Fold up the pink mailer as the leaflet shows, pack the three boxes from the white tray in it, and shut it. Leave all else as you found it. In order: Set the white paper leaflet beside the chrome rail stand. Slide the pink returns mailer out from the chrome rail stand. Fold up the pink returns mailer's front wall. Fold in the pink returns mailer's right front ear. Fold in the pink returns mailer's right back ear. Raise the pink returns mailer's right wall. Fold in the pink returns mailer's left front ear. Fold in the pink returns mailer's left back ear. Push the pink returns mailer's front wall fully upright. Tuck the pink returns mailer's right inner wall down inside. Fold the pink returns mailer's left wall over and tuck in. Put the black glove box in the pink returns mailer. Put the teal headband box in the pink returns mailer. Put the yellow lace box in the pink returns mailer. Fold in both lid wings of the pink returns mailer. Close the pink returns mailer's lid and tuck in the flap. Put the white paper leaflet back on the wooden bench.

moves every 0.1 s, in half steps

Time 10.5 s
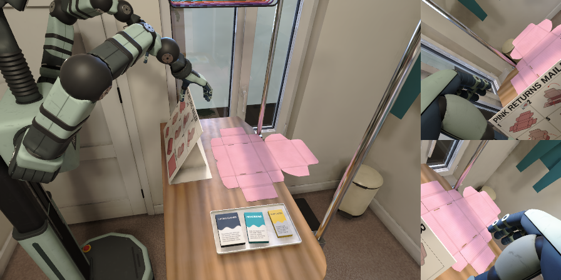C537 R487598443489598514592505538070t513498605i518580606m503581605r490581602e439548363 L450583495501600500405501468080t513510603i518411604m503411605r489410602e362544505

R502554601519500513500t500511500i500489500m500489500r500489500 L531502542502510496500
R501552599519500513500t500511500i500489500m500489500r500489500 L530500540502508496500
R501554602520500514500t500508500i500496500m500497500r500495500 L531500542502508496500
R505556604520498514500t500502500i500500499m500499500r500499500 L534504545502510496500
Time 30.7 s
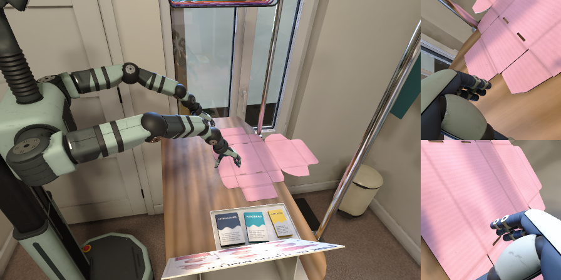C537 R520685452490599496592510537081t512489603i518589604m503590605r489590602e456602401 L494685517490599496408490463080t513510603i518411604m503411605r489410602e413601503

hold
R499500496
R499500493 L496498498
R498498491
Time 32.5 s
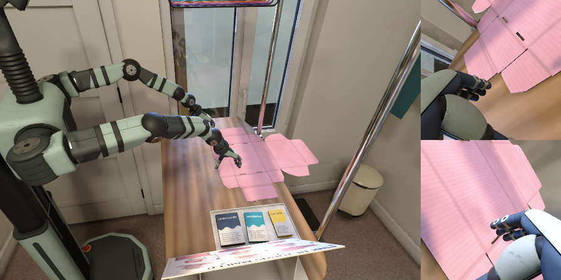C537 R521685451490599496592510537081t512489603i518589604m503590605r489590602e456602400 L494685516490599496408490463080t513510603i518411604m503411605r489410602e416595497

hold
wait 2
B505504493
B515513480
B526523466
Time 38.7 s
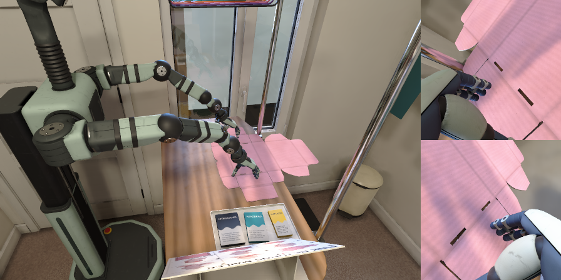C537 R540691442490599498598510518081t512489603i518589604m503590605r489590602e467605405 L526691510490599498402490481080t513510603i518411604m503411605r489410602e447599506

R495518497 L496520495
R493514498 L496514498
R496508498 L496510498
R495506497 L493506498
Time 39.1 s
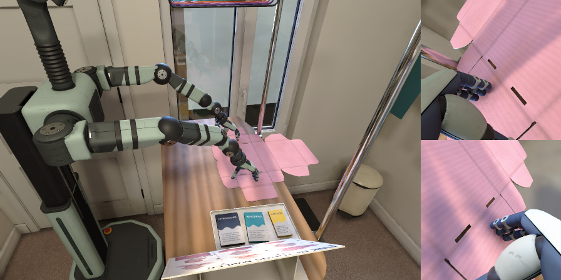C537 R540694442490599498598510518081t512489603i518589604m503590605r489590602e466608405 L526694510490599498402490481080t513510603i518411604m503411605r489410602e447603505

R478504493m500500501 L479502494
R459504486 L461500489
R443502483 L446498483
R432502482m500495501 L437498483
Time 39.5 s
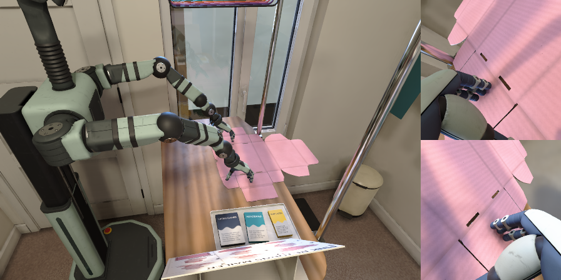C537 R532694439491600499598509518081t512489603i518589604m503594605r489590602e468601400 L518695507490600498402490481080t513510603i518411604m503410605r489410602e446596508

R427502483m500494501 L432498485
R425502483m500494501 L429498485
R420502484m500495501 L424498486
R418502484m500495501 L422498486
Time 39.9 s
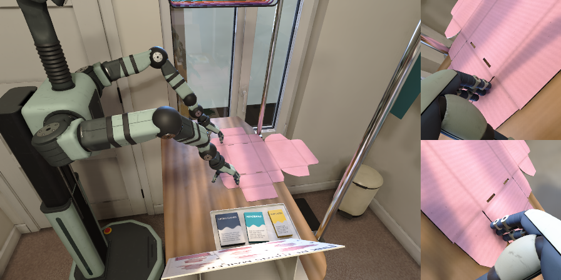C537 R516694436491600499598509518081t512489603i518589604m503590605r489590602e468593394 L503695504490600498402490481080t513510603i518411604m503410605r489410602e443587512

R410502485e499480477 L416498485
R405502484m500496501e499484480 L408500485
R399502484e498484489 L403500486
R398502485e497486497 L402500487
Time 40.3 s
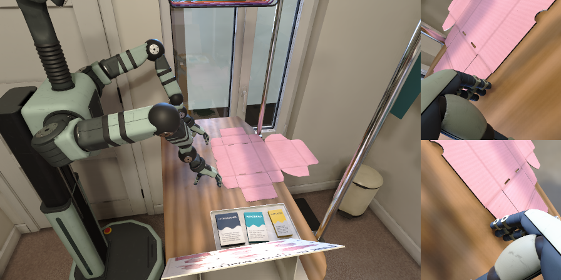C537 R496694433490600499598510518081t512489603i518589604m503587606r489590602e468588390 L483695501490600498402490481080t513510603i518411604m503410605r489410602e439580515

R407498488498500501500m500501500e498492504 L407500490
R417498490m500503499 L418498491
R434500491 L436498490
R451500492 L450500491
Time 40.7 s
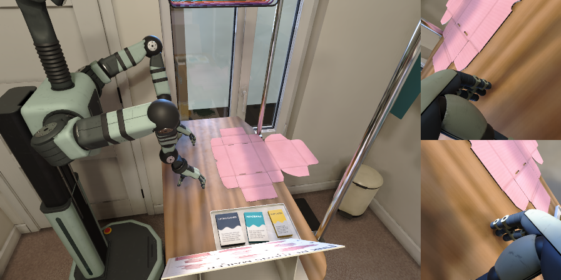C537 R481694431490600498598510518081t512489603i518589604m503589605r489590602e467586391 L468694499490600498402490481080t513510603i518411604m503410605r489410602e437578518

R472500495m500501500 L472500495
L490500498
hold
R499498498
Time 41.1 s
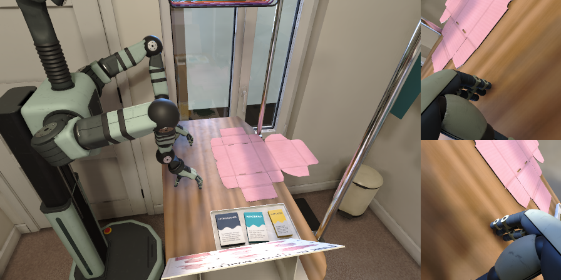C537 R478694431490599498598510518081t512489603i518589604m503590605r489590602e467586392 L465695499490599498402490481080t513510603i518411604m503410605r489410602e437578518

R504496499t500506501i500498500m500498500r500498500 L504496499
R532482504i500495501m500495500r500495500 L531482505
R563470509t500500501i499500500m500499500r500499500 L564468513e490482504
R586476513t500496499i500503499m500502500r500502500 L587472515e497494500
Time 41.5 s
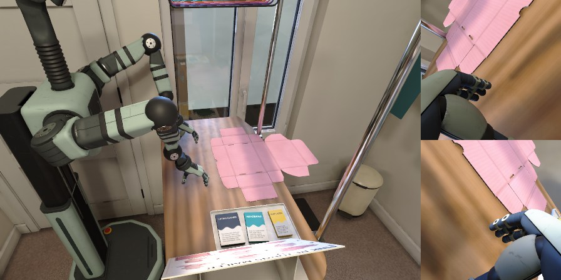C537 R485691432490599498598510518080t512494604i518586605m503586605r489587602e467584390 L472691500490599498402490481080t513510603i518411604m503410605r489410602e436575518

R595488516 L598486516
R604496516 L605496518
R608498518t500499500 L609496519
R605496518 L605496518
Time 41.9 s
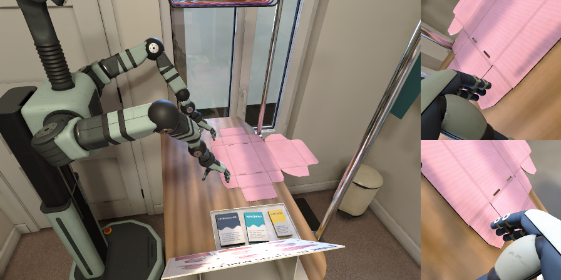C537 R510690436489599498598511518081t512489603i518589604m503590605r489590602e467586391 L498690505489599498402489481080t513510603i518411604m503410605r489410602e439579515

R599496517 L601496516
R590496515 L590496515
R579498511 L578496514502502499500
R566502512 L566502512
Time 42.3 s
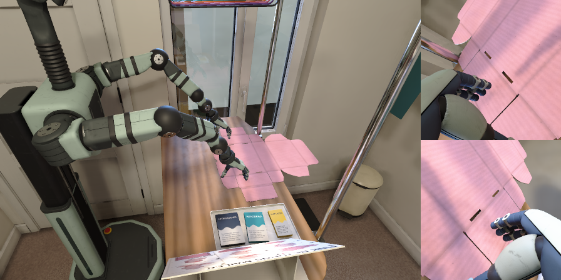C537 R529690440489599498598511518081t512489603i518589604m503590605r489590602e468594398 L517689508489599498402489482080t513510603i518411604m503410605r489410602e444589510

R555508508502502499500 L555508508
R542512506 L543512507
R528514505 L530514504
R513514502 L513514502
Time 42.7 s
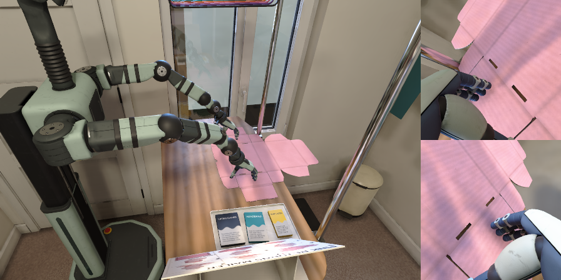C537 R538693441489599498598511518081t512489603i518589604m503590605r489590602e467605404 L525693510489599498402489482080t513510603i518411604m503410605r489410602e447599506

R502512499 L501512502
R496510498 L496510501
R495512497 L496510498
R495512497 L499506498
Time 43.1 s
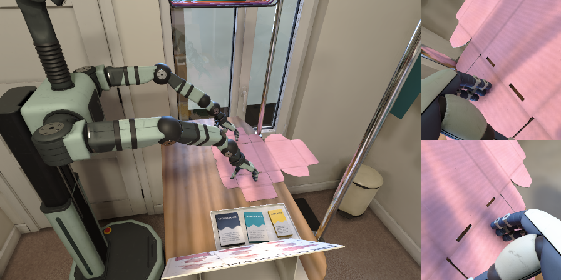C537 R539694442491600499598509518081t512489603i518589604m503589605r489590602e466608405 L525695510490599498402490482080t513510603i518411604m503410605r489410602e447603505

hold
hold
Rm500502501 L499506498
L499508498
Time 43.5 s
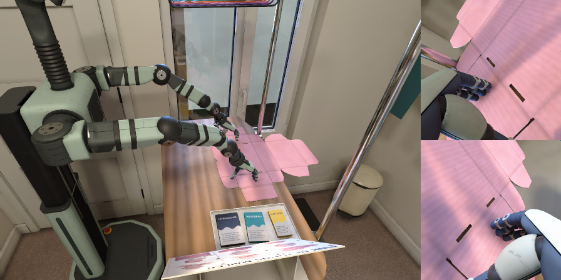C537 R539694442492600499598508518081t512489603i518589604m503588605r489590602e466608405 L526695510491600499402491482080t513510603i518411604m503411605r489410602e447603505

Rm500503501 L497510500
Rm500503501 L496510498
R490512495 L492510497m500498501
R483512493 L485510495
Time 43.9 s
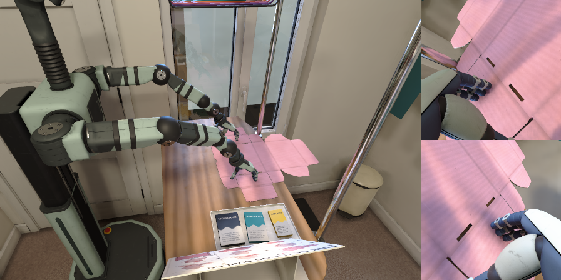C537 R538694441492600499598508518081t512489603i518589604m504589605r489590602e466608405 L525695510492600499402492482080t513510603i518411604m503411605r489410602e447603505

R475512490m500503500 L478508493498500504500m501498501
R467512486 L470508489
R456510485m499496501 L457508487m501504501
R443508483m499492503 L442506484m501508502
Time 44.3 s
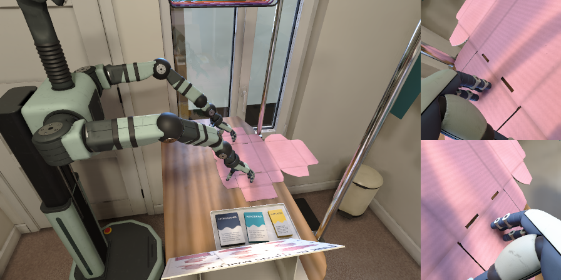C537 R532694440492600499598508518081t512489603i518589604m504599603r489590602e468602401 L520695508492600499402492482080t513510603i518411604m503403604r489410602e446598507

R427506483m499489503e506472464 L426506482m501510502
R416506482m499487503 L416506482m501511503
R409506481m499486503 L411506482m500511502
R408506482498498507500m500487503 L408506485m500510502e486470523
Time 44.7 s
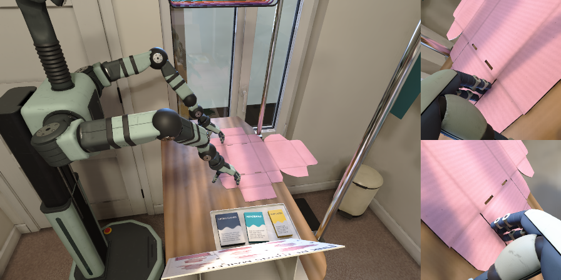C537 R516694436492600499598508518081t512489603i518589604m503592605r489590602e469594393 L503695504492600499402492482080t513510603i518411604m504409605r489410602e443588511

R403508483m500488502 L405506484m500509502e484474524
R400508486m501491502 L400506486
R398508485 L398506485498498504500m500504501
R396508487 L396506487m499504501
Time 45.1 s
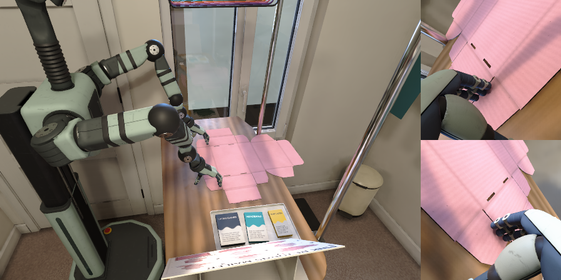C537 R499694433492600499598508518081t512490603i518589604m503589605r489590602e468588389 L486695502492600499402492482080t513510603i518411604m504411605r489410602e439581516

R402508487 L403506489m499504501
R411506489 L414506489
R430506489m500498501e501506504 L428506490m500503501
R444506490 L442506492
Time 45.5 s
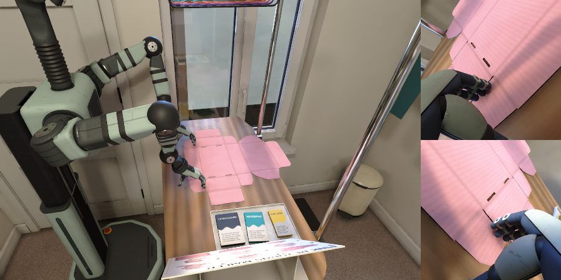C537 R481694431491600499598509518081t512489603i518589604m504587606r489590602e468587391 L467695499492600499402492481080t513511603i518411604m503411605r489410602e437579518

R465506493m500499500 L465506493
hold
Rm500497501
Rm500497501
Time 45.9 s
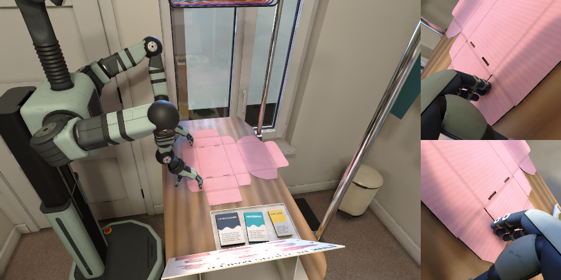C537 R479694431491600499598509518081t512489603i518589604m503589605r489590602e467587391 L465695499492600499402492481080t513511603i518411604m503410605r489410602e437579518

hold
hold
Lm500506501
R495502497 L494502500
R497484497m500498501 L497484500
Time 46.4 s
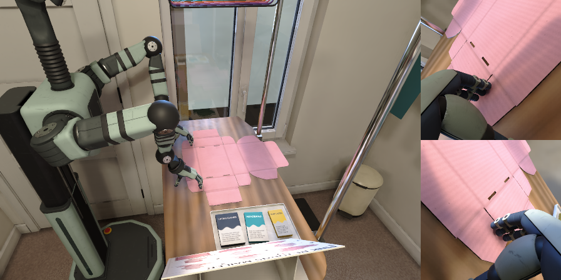C537 R478694431491600498598509518081t512489603i518589604m503589605r489590602e467587391 L465695499492600499402492481080t513511603i518411604m503410605r489410602e437579518

R509468498500500503500 L508466503
R540468494m500501500 L538466520m500499500
R569480488m500502499 L564478537m500496499
R592488484m500503499 L582488549
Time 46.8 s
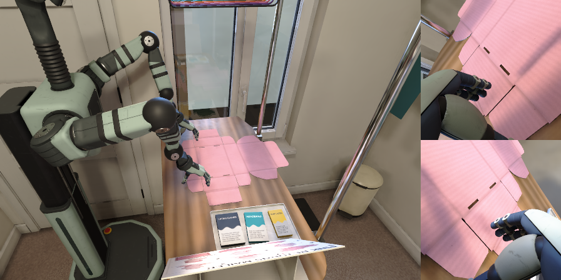C537 R487689429490599498598510518081t512489603i518589604m503588606r489590602e467582386 L473689503490600498402490481080t513511603i518411604m503413606r489410602e434574520

R603490485 L591490554
R608492484m500501500 L598490558
R611492481 L600490561500502500500m500499500
R615490480 L603490564
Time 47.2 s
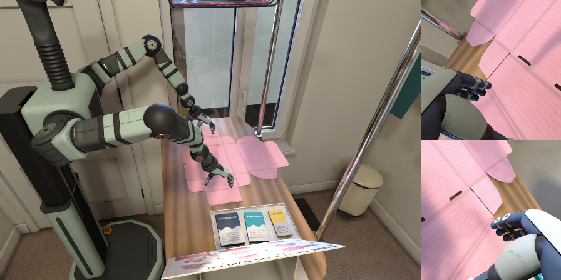C537 R510687426490599498598511518081t512489603i518589604m503590605r489590602e467584382 L494688516489599498402489482080t513511603i518411604m503411605r489410602e435578522

R609492483e510540505 L598492561
R566496488e508532506 L560494536
L519496510
hold
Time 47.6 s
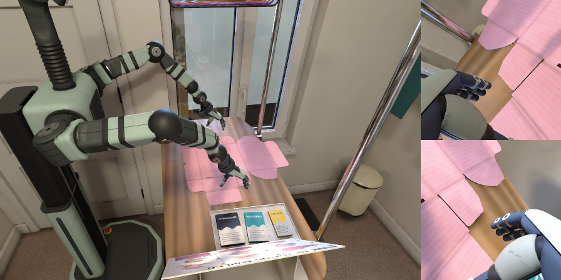C537 R526686424489599498598511518081t512489603i518589604m503590605r489590602e468588383 L508687525489599498402489482080t513511603i518411604m503410605r489410602e438584521

hold
R497496500
hold
L500502500
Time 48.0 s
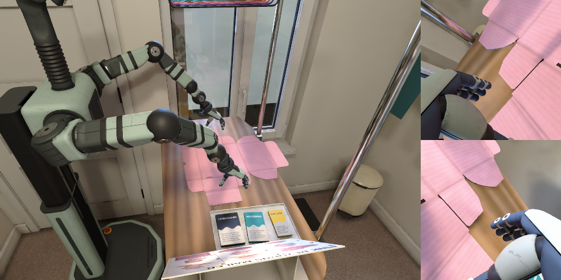C537 R526686424490599498598510518081t512489603i518589604m503590605r489590602e468588383 L507687525490599498402489482080t513511603i518411604m503410605r489410602e438584521

L500500500
hold
hold
hold
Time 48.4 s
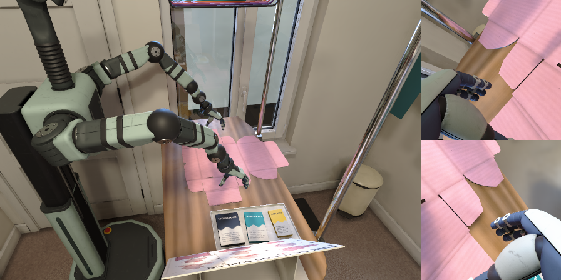C537 R525686424490599498598510518081t512489603i518589604m503590605r489590602e468588383 L507687525490599498402489482080t513511603i518411604m503410605r489410602e438584521

R499504498 L499502498
R500524500 L500522500
R500542500 L503542500
R500544500 L500544500
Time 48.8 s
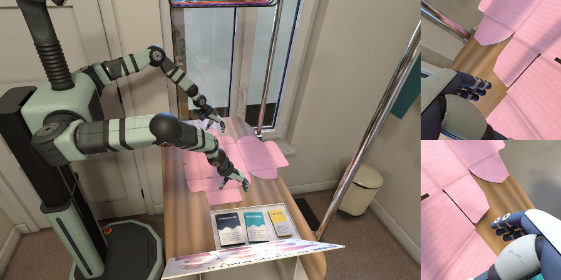C537 R526691424490599498598510518081t512489603i518589604m503590605r489590602e469592384 L508692525490599498402489482080t513511603i518411604m503410605r489410602e439588521

R496532501 L496532495
R483516502 L487516485
R469506501 L475504477
R458504497 L462502475
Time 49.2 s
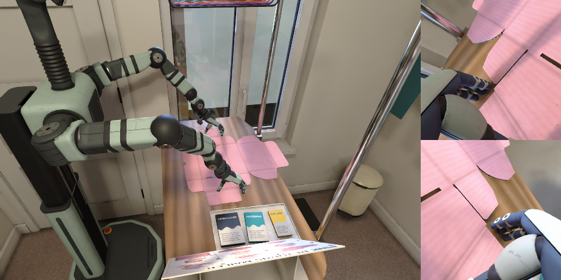C537 R523695425491600498598509518081t512489603i518589604m503593604r489590602e469594385 L506696522491600498402490482080t513511603i518411604m503408604r489410602e440590520

R451504489m501496501 L453502482m501503501e490488513
R444504485 L446502486
R440504483m500495502 L440502486
R442504484i500499501m500494502 L441502487m501504501
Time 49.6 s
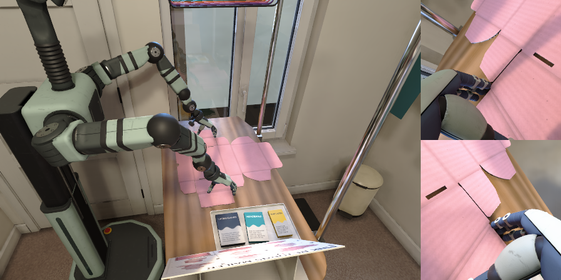C537 R513695423492600498598508518081t512489603i518590604m504593604r489590602e469590380 L496696519491600498402491482080t513511603i518410604m503409605r489410602e437586523

R446504486 L446502489
R453504488i500498501m500493502 L451504489m500504501
R458504488 L457504490i500502501
R464504489m500493501 L464504492
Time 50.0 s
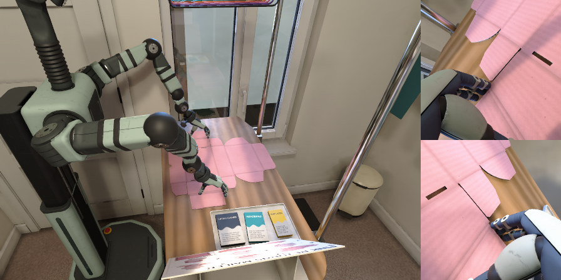C537 R504695420492600499598508518081t512489603i518590604m504591605r489590602e468588378 L487696517491600499402491482080t513511603i518410604m504409605r489410602e435582525

R471504491i500498500m500493501 L471504494500498503500m500504501
R480504496m500493501
Ri500499500 Lm500505501
R493504498
Ri500501500
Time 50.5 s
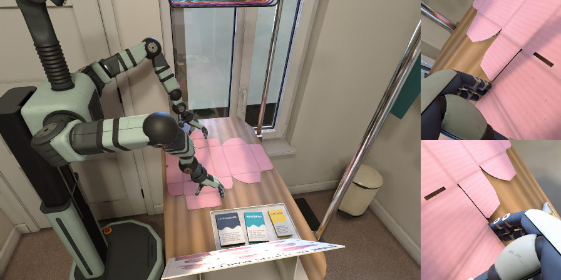C537 R501695419492600498598509518081t512489603i518588604m503589605r489590602e468587377 L484696516491600499402491481080t513511603i518411604m504410605r489410602e435582525

B499500500
Ri500501500 Lm500505502 B491500500
Rm500495501 L492502499 B476500500
R486504496 B461500500
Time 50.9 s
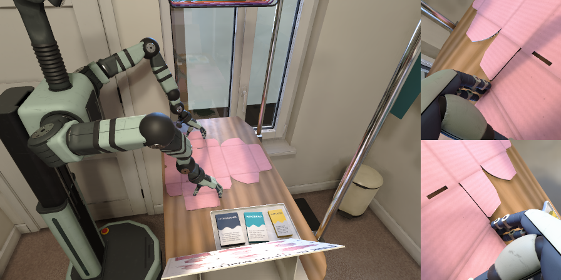C537 R497695419492600498598508518081t512489603i518591604m503592604r489590602e463587376 L479696515492600499402492481080t513511603i518411604m504407605r489410602e430581525

Lm500508502 B451501500
Ri500498501m500492502 Lm500509502 B448501500
B453500500
Li500499500m499504500 B465500500
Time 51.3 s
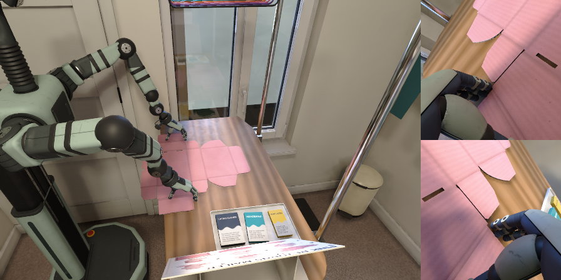C537 R472694414491600498598509518081t512489603i518589604m503586606r489590602e443588372 L455695511491600498402491481080t513510603i518412605m504414607r489410602e409582521

B481500500
Rm500499500 Lm500501499
Rm500500501 L506506500m500499500
Rm500502501 Lm500497500
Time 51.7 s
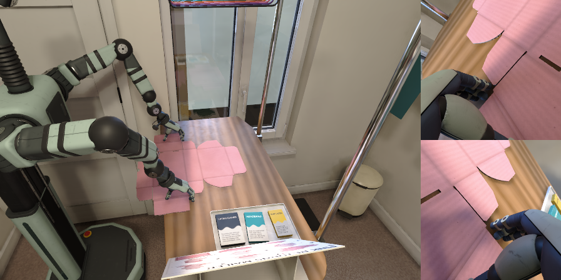C537 R472695414491600498598509518081t512489603i518589604m503580606r489590602e438587371 L454696510491600499402490481080t513511603i518412605m503421606r489410602e405582519

Rm500507500 Lm500492500
Rm500510500 Lm501489500
Rm500510499 Lm501488499
Rm500511499 Lm501489499
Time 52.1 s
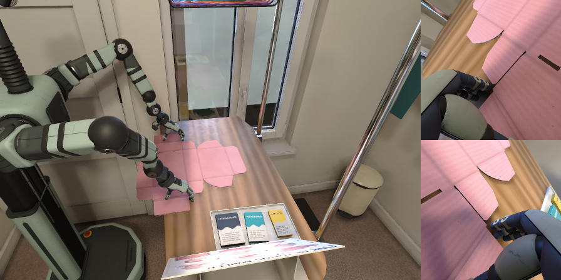C537 R471695414491600498598509518081t512489603i518589604m503584606r489590602e438587371 L453696510491600499402491481080t513511603i518412605m503413605r489410602e405582520

Rm500512499 Lm500490499
Rm500511499 Lm500492499
R500500500500500500500m500507499 L500500500500500500500
R503486500t500504501i500496501m500496500r500496500 L503486497
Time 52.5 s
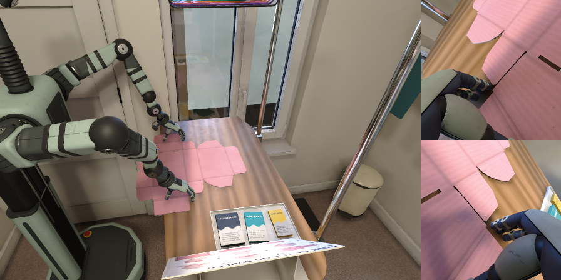C537 R471695414492600498598509518081t512489603i518589604m503593605r489590602e438587371 L453696510491600499402491481080t513511603i518412605m503406605r489410602e405582520

R506460500t500507501i500493501m500488500r500493500 L506466495m500499500
R512436505500496500500t500510501i500490500m500486500r500490500 L499456480500506497500m500504501
R525424513502490499500t500511500i500490500m500489500r500489500 L484462463500512494500m500505501
R541416526500486497500t500511500i500490500m500490500r500489500 L476474444501518492500m500505501
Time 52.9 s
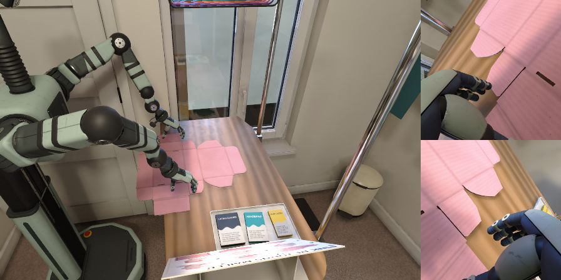C537 R476681416492600498597508523063t513501604i518577605m503578605r489578602e436579370 L453688505494600499401493487080t513511603i518412605m503408605r489410602e403575519

R560412536500486497500t500511500i500494500m500490500r500489500 L471482427501520492500
R568412542500486497500t500506500i500495500m500495500r500496500 L473486417501520492500
R569412543502484496500t500505500i500495500m500495500r500496500 L477492412502518490500
R560414538500488500500t500505500i500497500m500499500r500497500 L484502408501520492500
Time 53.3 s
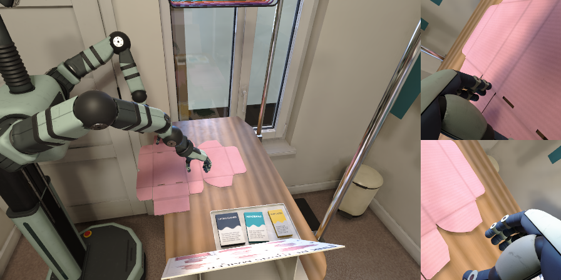C537 R489665424494600498594506532049t513509604i517570605m503570605r489571602e433571374 L449686490500600501400500500080t513510603i518412605m503410605r489410602e405573512

R548418535498496504500t501515499i500492500m500496500 L491516404500522497500
R542422533498500507500t500500501i500499500m500499500 L498526412500522500500
R539430530497500508500t500497500m500499500 L501534425500522500500
R535438525498500507500 L501536452500518500500
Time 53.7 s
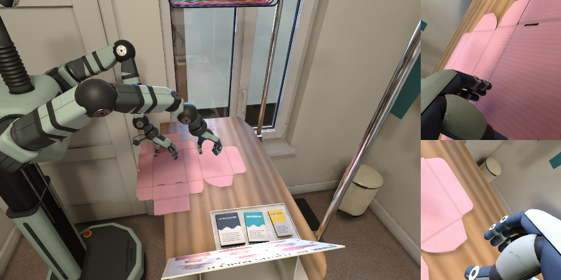C537 R499648431490599496593511534041t513514605i517567605m503568605r489568602e431568383 L449691471501600501401501516080t513510603i518412605m503410605r489410602e412578502

R531446524500500506500 L499532480
R526456517498500504500t500499500 L500524497
R522466513498500504500 L498520501
R519480510 L494512500501500489500
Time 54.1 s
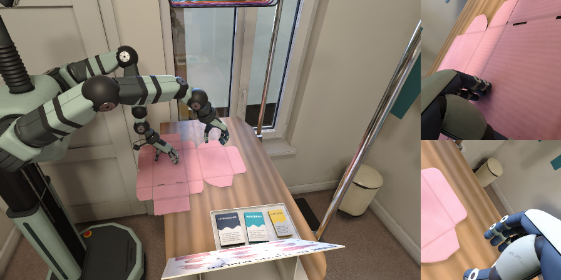C537 R505638436485599495593516534045t513511605i517568605m503568605r489568602e430570392 L449696468503600501402503520080t513511603i518412605m503410605r489410602e414583500

R520492504 L492508499505500475500
R520500501 L489506499508500464500
R518500503 L487508500507500459500
R515500503 L486510502509500458500t501498501
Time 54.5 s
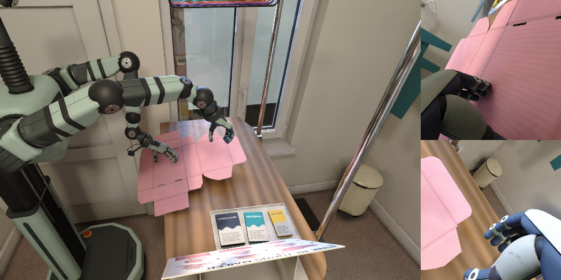C537 R510637436485599495593516534045t513511605i517568605m503568605r489568602e431574396 L448695468529596505406527521080t512512603i518412605m503410605r489410602e416588498

R513500502 L487512503509500458500
R510500502 L490514504509498458500
R507500502 L493516504509500458500t501498501
R504528502498500501500 L497516503507500468500
